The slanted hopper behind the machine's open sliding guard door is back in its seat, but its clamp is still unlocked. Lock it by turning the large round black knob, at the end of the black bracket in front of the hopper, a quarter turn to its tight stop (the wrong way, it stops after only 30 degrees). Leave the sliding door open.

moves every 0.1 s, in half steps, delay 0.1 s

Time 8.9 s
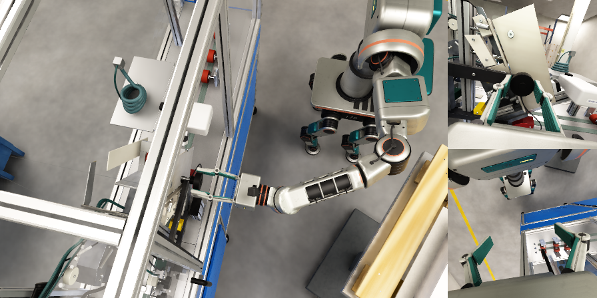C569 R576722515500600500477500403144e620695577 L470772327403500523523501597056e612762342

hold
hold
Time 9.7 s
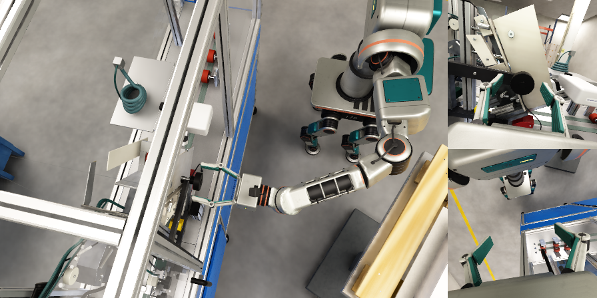C569 R576722515500600500477500403144e620695577 L473772326403500523523501597100e615760342

L602500476
L613500474
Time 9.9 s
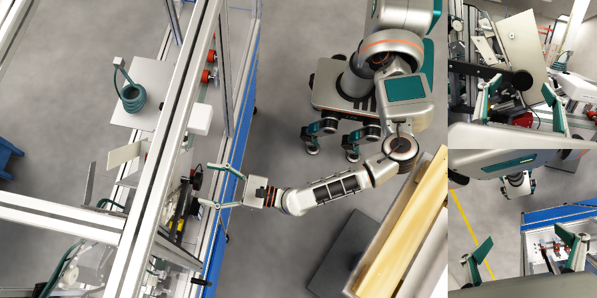C569 R576722515500600500477500403144e620695577 L477772325403500523523501597100e618758342

L609502475e586468507
L599502478
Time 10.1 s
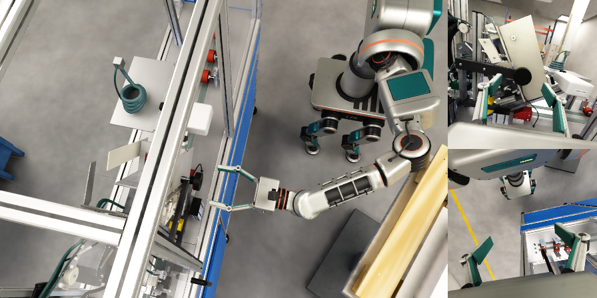C569 R576722515500600500477500403144e620695577 L486772323403500523523501597100e625754342

L574502483
L552500488
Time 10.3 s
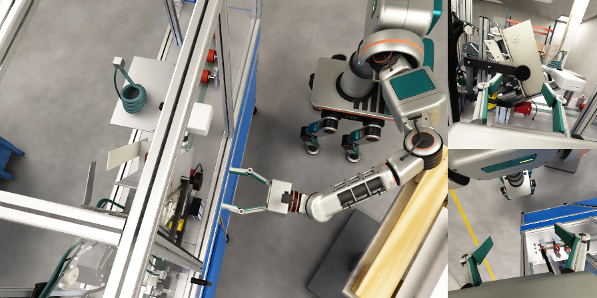C569 R577722515500600500477500403144e620695577 L495772321403500522522501597100e632752343

L529500494
hold
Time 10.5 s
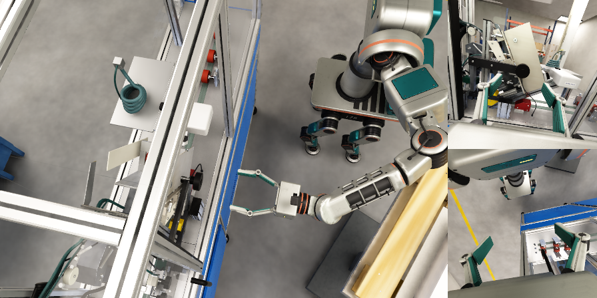C569 R577722515500600500477500403144e620695577 L500772320403500523523501597100e636751343

hold
L503502500
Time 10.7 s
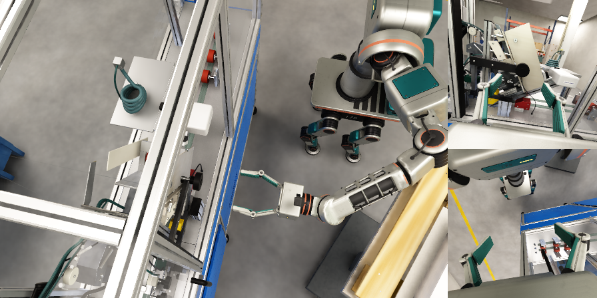C569 R576722515500600500477500403144e620695577 L502772320403500523523501597100e637750343

hold
L500500500
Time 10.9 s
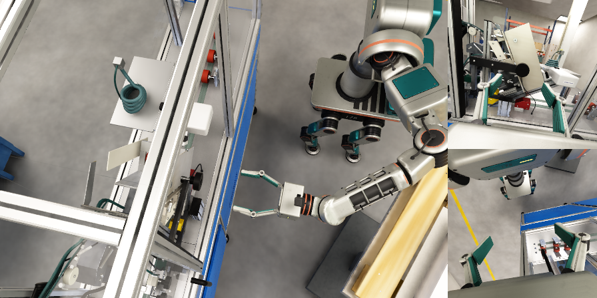C569 R576722515500600500477500403144e620695577 L502772320403500523523501597100e637750343

hold
hold
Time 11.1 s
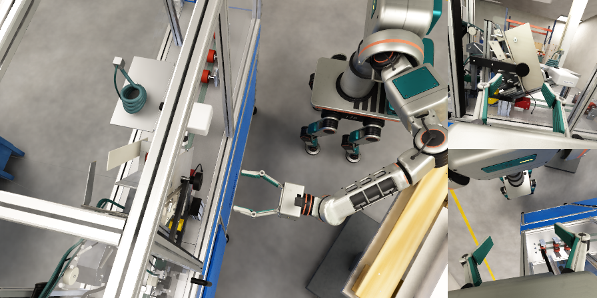C569 R576722515500600500477500403144e620695577 L502772320403500523523501597100e637750343

hold
hold
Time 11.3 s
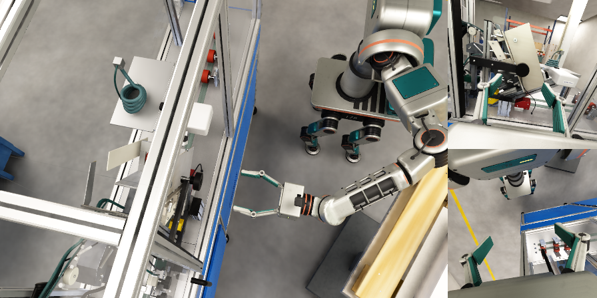C569 R576722515500600500477500403144e620695577 L502772320403500523523501597100e637750343

hold
hold
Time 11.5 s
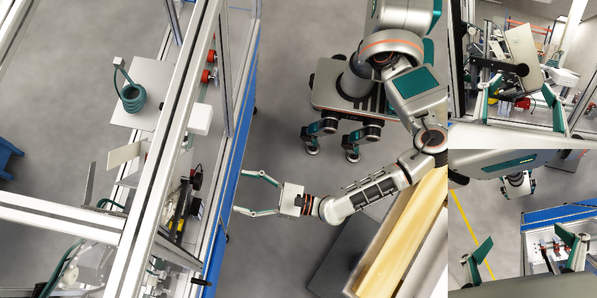C569 R576722515500600500477500403144e620695577 L502772320403500523523501597100e637750343

hold
hold
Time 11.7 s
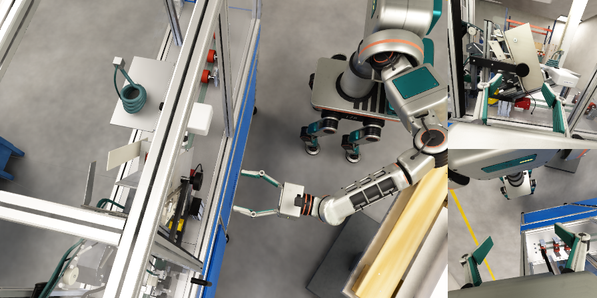C569 R576722515500600500477500403144e620695577 L502772320403500523523501597100e637750343

done
